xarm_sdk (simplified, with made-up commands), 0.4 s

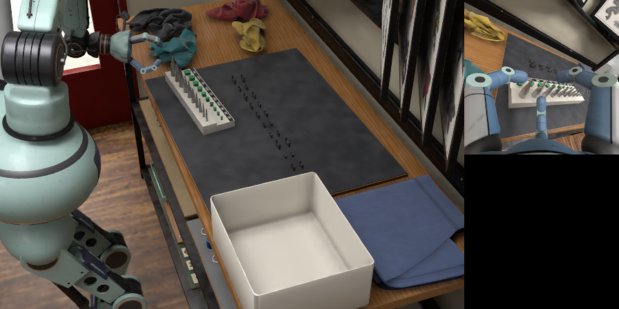R 344 346 135, 93 -33 -16, -33 -94 1, 50, tips 0 -33 134, 28 16 134, -30 17 134. Base. Camera -42 -1422 1151, 25 74 -62, 94 -34 -3
arm.set_servo_cartesian([344.4, 346.4, 135.2, 177.7, -80.9, -16.9])
arm.set_gripper_position(301)
arm.move_thumb(0.0, -32.7, 134.0)
arm.move_index(28.3, 16.3, 133.9)
arm.move_middle(-29.8, 16.6, 134.1)
base.move(0.0, 0.0, 0.0)

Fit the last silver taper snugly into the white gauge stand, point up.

arm.set_servo_cartesian([309.8, 358.9, 173.3, 178.4, -67.1, -17.8])
arm.set_gripper_position(302)
arm.move_thumb(0.0, -32.5, 133.7)
arm.move_index(28.5, 16.1, 134.0)
arm.move_middle(-29.0, 16.3, 133.9)
base.move(0.0, 0.2, 0.0)
